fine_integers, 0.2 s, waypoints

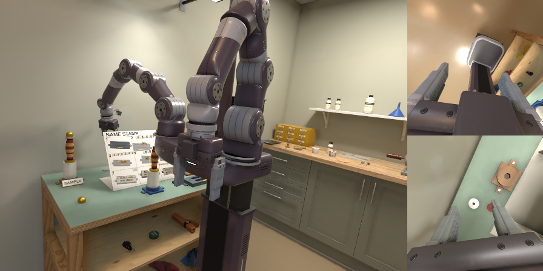R 94 -708 1055, -25 -20 -95, -58 82 -2, 58. L 274 231 1147, -1 0 -100, 20 -98 0, 94. Base. Camera 627 600 1363, -69 -70 -18, -72 68 10
9354,-70785,105535,8556,-27014,1726,5767,27445,23119,114742,-31244,-3097,162,9400,0,0,0

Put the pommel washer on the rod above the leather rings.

9259,-71721,99981,9735,-27250,1343,5767,27454,23089,114743,-31227,-3099,173,9400,-6,0,-1
